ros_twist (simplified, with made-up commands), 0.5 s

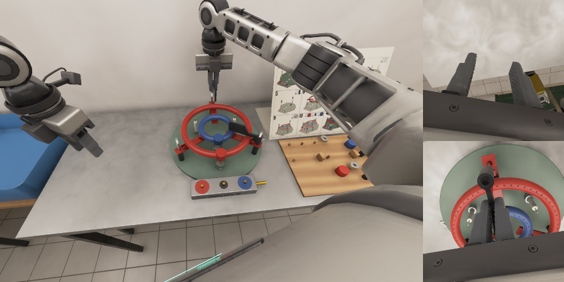R 573 -221 1018, 0 1 -100, -27 -96 -1, 6. L 428 164 1031, 1 0 -100, -66 -75 0, 45. Base. Head -22 52. Camera 110 -28 1340, 58 -23 -78, -37 -93 0

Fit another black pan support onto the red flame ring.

right_twist: {linear: {x: -0.001, y: -0.002, z: -0.015}, angular: {x: 0.00, y: 0.00, z: -0.02}}
right_gripper: {position: 0.000}
left_twist: {linear: {x: 0.000, y: 0.000, z: 0.000}, angular: {x: 0.00, y: 0.00, z: 0.00}}
left_gripper: {position: 0.045}
cmd_vel: {linear: {x: 0.000, y: 0.000}, angular: {z: 0.000}}
head: {pan: 0.00, tilt: 0.00}
